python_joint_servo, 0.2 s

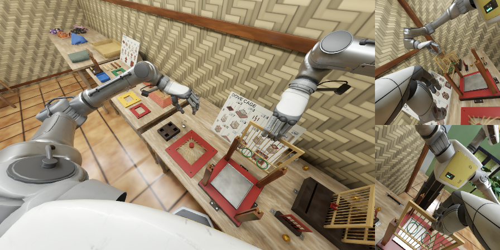R joints 87 64 -74 110 144 -91 -91, 465 -186 381, -12 2 -99, -90 41 12, 0, tips 18 46 134, 25 63 137, 8 62 136, -11 79 131. L joints 38 61 -27 121 110 -62 -36, 533 154 328, 1 -35 -94, -2 94 -35, 44, tips 14 -20 134, 25 -81 136, 6 -81 135, -11 -82 131. Torso joints 820. Base. Camera 129 24 735, 61 20 -77, 31 -95 0
right.servo_j([1.521, 1.121, -1.287, 1.923, 2.519, -1.591, -1.586])
right.gripper.move(0.000)
right.move_thumb(0.018, 0.046, 0.134)
right.move_index(0.025, 0.063, 0.137)
right.move_middle(0.008, 0.062, 0.136)
right.move_ring(-0.011, 0.079, 0.131)
left.servo_j([0.671, 1.064, -0.473, 2.108, 1.921, -1.074, -0.634])
left.gripper.move(0.044)
left.move_thumb(0.014, -0.020, 0.134)
left.move_index(0.025, -0.081, 0.136)
left.move_middle(0.006, -0.081, 0.135)
left.move_ring(-0.011, -0.082, 0.131)
torso.move(0.820)
base.move(0.000, 0.000, 0.000)

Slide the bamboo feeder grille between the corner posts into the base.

right.servo_j([1.471, 1.103, -1.321, 1.937, 2.456, -1.539, -1.617])
right.move_thumb(0.022, 0.067, 0.125)
right.move_index(0.024, 0.053, 0.134)
right.move_middle(0.006, 0.049, 0.130)
left.servo_j([0.673, 1.065, -0.471, 2.108, 1.924, -1.075, -0.631])
left.gripper.move(0.045)
left.move_thumb(0.014, -0.021, 0.134)
left.move_index(0.025, -0.080, 0.135)
left.move_middle(0.006, -0.081, 0.136)
torso.move(0.819)
